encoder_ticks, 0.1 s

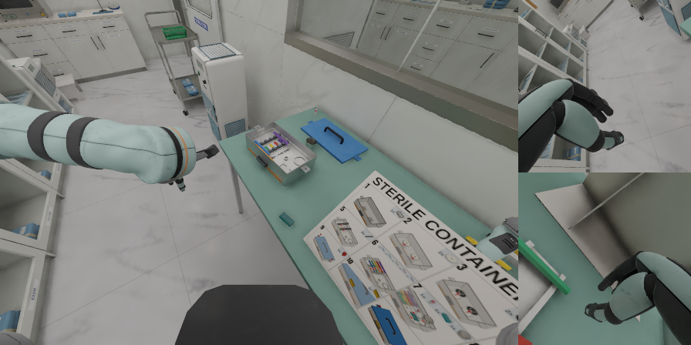R joints 61 108 -102 89 -54 85 -2, 258 -531 84, 16 8 -98, -45 89 0, 13, tips 13 21 105, 13 57 106, 6 36 62. L joints 95 65 -79 139 129 -142 -163, 387 203 227, 0 0 -100, -64 -76 0, 24, tips 12 -21 105, 18 -57 105, 4 -57 105. Torso joints 241. Base. Head 0 44. Camera 140 -2 580, 62 0 -78, 0 -100 0
2740,3281,888,3059,1428,3012,2022,13,13,21,105,13,57,106,6,36,62,3130,2789,1152,3628,3513,432,189,24,12,-21,105,18,-57,105,4,-57,105,241,0,0,2048,2049,2549

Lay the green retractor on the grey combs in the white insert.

2716,3290,881,3043,1335,3103,1999,13,13,21,105,13,56,106,5,36,62,3130,2789,1152,3627,3512,432,189,23,12,-21,105,18,-57,105,4,-57,105,241,0,0,2048,2049,2549
